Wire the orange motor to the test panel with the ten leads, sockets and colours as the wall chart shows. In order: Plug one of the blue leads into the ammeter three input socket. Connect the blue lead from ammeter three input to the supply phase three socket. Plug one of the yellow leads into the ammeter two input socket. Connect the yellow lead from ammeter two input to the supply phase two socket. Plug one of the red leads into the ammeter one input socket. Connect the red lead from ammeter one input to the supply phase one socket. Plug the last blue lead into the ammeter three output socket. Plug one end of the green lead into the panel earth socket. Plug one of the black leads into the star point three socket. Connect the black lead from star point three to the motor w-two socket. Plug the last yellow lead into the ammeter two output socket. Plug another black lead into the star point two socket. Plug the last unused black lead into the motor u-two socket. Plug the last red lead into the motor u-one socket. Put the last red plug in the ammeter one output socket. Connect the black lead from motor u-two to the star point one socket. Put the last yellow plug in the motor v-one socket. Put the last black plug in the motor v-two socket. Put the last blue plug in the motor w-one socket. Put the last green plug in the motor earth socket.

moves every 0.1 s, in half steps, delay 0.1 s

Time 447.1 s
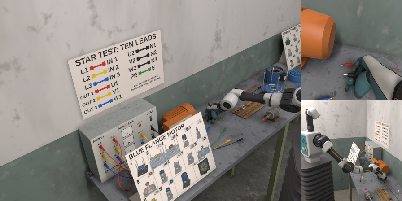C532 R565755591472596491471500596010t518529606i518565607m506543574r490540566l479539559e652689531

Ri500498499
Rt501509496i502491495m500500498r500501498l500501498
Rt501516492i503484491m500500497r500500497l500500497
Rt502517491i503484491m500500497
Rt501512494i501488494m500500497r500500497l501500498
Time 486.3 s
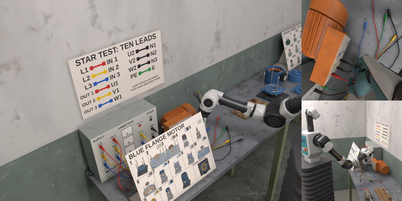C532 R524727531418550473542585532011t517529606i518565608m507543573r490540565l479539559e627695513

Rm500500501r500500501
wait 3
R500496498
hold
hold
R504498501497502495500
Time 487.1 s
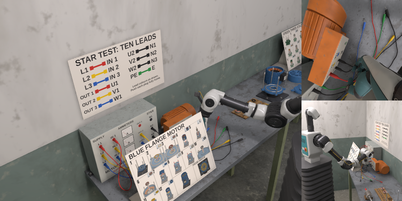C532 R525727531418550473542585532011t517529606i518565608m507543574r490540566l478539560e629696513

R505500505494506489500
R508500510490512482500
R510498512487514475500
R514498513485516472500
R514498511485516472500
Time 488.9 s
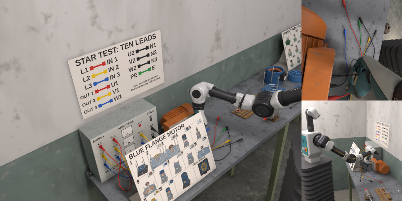C532 R531729537437574476576565502011t517529606i518565608m507543574r490540566l478539560e615683518

R511496504500502500500 B500498506
R513496507500504500500 B501498508
R515496507 B501498510
R516496509502504500500 B501497511
R520496512502506500500 B500497512
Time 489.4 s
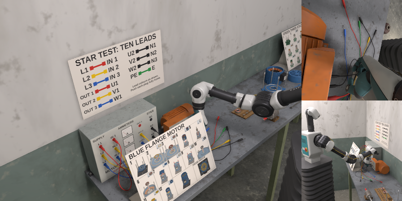C532 R531729537437574476576565502011t517529606i518565608m507543574r490540566l478539560e615684519

R524496513500506500500 B501496514
R526496513500506500500 B501496515
R527498518500506500500 B501496516
R527498518500508500500 B501495518
R529496518500508500500 B501495519
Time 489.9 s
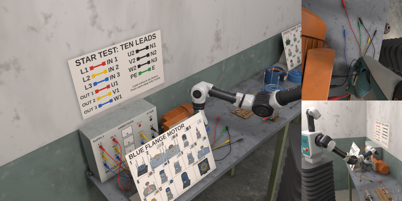C532 R531729538437574476576565502011t517529606i518565608m507543574r490540566l478539560e616686523

R531496519500508500500 B501495520
R532496521500508500500 B501495520
R535496519500508500500 B501494521
R536496522500510500500 B501494522
R538498524500510500500 B502494524
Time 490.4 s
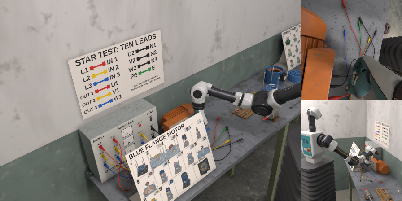C532 R531729538437574476576565502011t517529606i518565608m507543574r490540566l478539560e617687528

R538498526500510500500 B502494524
R536496524500510500500 B502494524
R538496522500510500500 B501494524
R540496525500510500500 B501493525
R542496525500510500500 B501493525
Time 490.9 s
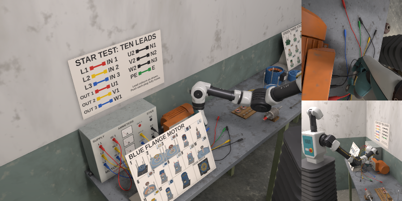C532 R531729538437574476576565502011t517529606i518565608m507543574r490540566l478539560e618688535

R539496526500510500500 B502493525
R538498526500510500500 B502494524
R536498524500510500500 B502494524
R538498522500510500500 B501494524
R538496522500508500500 B501494524
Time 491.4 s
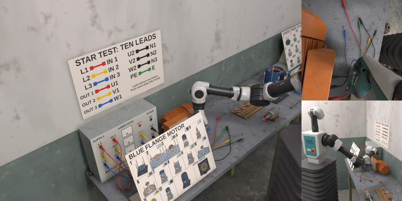C532 R531729538437574476576565501011t517529606i518565608m507543574r490540566l478539560e619686544

R538496524500508500500 B501494523
R536496524500510500500 B502494523
R534498523500510500500 B502494522
R532498523500508500500 B501494521
R532498521500508500500 B501494520
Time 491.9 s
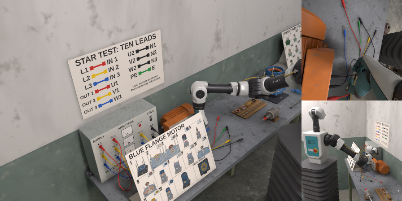C532 R531729538437574477576565502011t517529606i518565608m507543574r490540566l478539560e619681553

R533496519500508500500 B501495520
R529496518500506500500 B501495519
R527496516500506500500 B501495518
R525498515500506500500 B501496516
R521498515500506500500 B501497514
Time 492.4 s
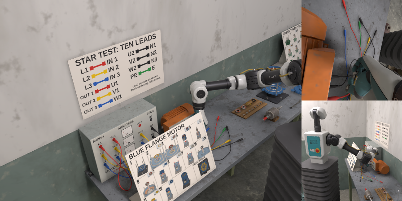C532 R531729538437574476576565502011t517529606i518565608m507543574r490540566l478539560e617673562

R520496512500506500500 B501497513
R518496510500504500500 B501497512
R516498509500504500500 B501497511
R514498509500504500500 B500497509
R513498507 B500498507
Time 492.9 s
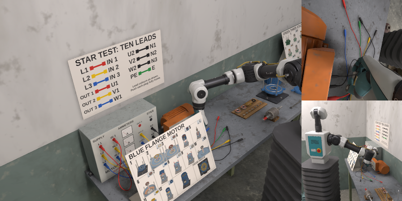C532 R531729538437574476575566502011t517529606i518565608m507543574r490540566l478539560e615664567

R511496504498502500500 B500498506
R508496502 B500499504
B500499503
hold
hold
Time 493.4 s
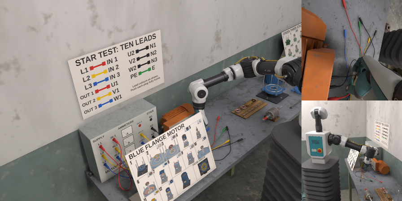C532 R531729538437574475576566502011t517529606i518565608m507543574r490540566l478539560e614659570

hold
hold
R507498504503502496500
R518500512506502491500
R532504523510506482500
R544508534512508474500
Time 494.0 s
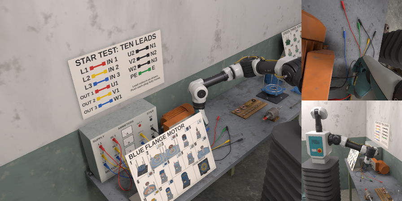C532 R533729539439576477577563502011t517529606i518565608m507543574r490540566l478539560e613658570

R553508541514512470500
R556508546517512469500
R555508548517514469500
R557510550515516468500
R556510554514518470500
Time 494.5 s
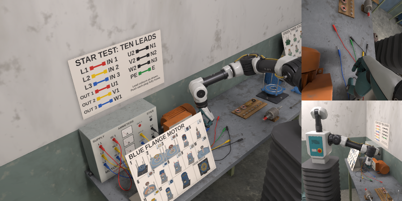C532 R547732551459591493591542500011t517529606i518565608m507543574r490540566l478539560e614656571

R554510556514520470500
R551510559514522472500
R551510561512522472500
R552512566513524474500
R550514565513526476500
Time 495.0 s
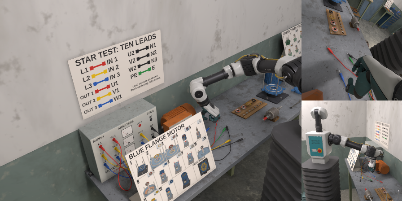C532 R561736567483598509598518487011t517529606i518565608m507543574r490540566l478539560e615657571

R549518567513526478500
R548522563510526480500
R541528551509520484500
R528532532508514489500
R515528515505508495500
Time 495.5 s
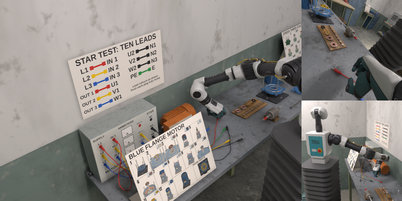C532 R575742584505598519594501466011t517529606i518565608m507543574r490540566l478539560e615663569

R505520503
hold
R501500496
hold
hold
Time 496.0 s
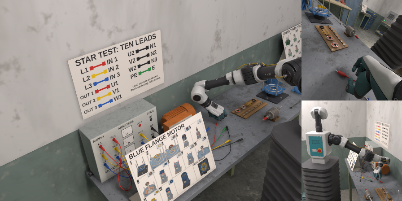C532 R577747587508598520593500463011t517529606i518565608m507543574r490540566l478539560e615667566

hold
hold
hold
R498496498
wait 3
R506500511500502500500
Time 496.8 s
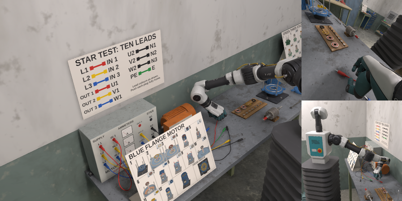C532 R576747587508598520593500463011t517529606i518565608m507543574r490540566l478539560e614667566

R511506525502504500500
R514516531502504500500
R514526529502504500500
R509526518
R503522505
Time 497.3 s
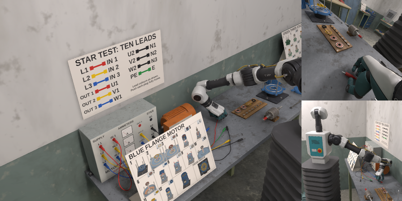C532 R579752593509597521591500460011t517529606i518565608m507543574r490540566l478539560e613669565

R500514498
R501508496
hold
R501502496
hold
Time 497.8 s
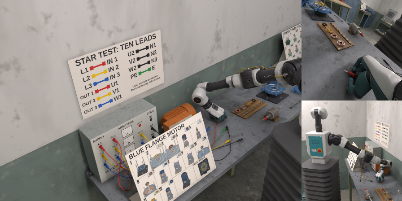C532 R579755594509597521591500460010t518529606i518565607m507543574r490540566l478539560e612672563

Rt500505500i500495500
hold
hold
Ri501496501
Ri501496501
Rt499502501i500496501
